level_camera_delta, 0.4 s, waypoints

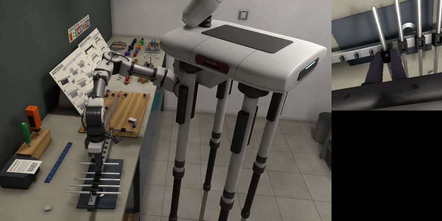R -234 790 851, 0 100 -1, 1 -1 -100, 15. Base. Camera 917, 2 53 85, 100 -4 0

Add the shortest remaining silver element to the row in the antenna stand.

R500510500500501500485 B500500500
